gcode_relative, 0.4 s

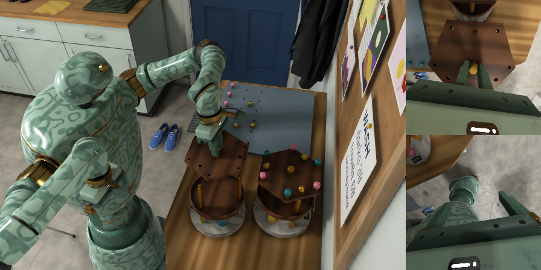R 274 -200 245, 0 0 -100, 0 -100 0, 110. L 479 69 279, 14 0 -99, -3 -100 -1, 21. Base. Camera 744 -541 1016, -32 63 -71, 91 41 -5

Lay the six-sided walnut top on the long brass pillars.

T2 G91 G1 X11.8 Y-35.0 Z-8.9 A-0.1 B0.0 C-0.4 S0.0
